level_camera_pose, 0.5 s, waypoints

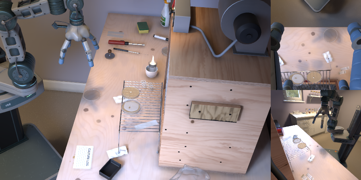R -220 968 1357, 0 100 0, 77 0 63, 160, tips 0 -93 158, 93 0 158, 0 93 158, -93 0 158. Camera 1302, 2 66 76, 100 -3 0
R445742589500600500577500563160t500500500i500500500m500500500r500500500

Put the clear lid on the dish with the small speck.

R444755598499600500585501553151t500507500i492500500m500492500r508500500
